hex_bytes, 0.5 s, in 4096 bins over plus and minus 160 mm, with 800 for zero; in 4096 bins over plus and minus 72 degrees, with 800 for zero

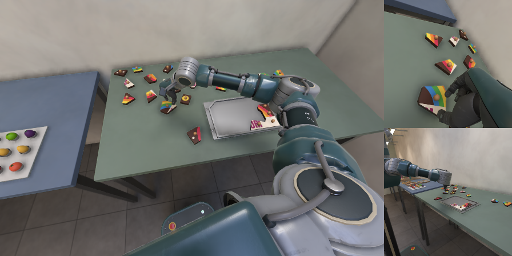R -103 511 464, 0 100 -1, -76 0 65, 15, tips 15 26 125, 15 67 126, 6 44 74, -10 40 66, -21 39 60. Base. Head -22 58. Camera 571, 0 85 52, 100 0 0

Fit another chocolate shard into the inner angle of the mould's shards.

83C89688E8027F97D5DA7800800800800800800800800800800800800800800800800800800800800
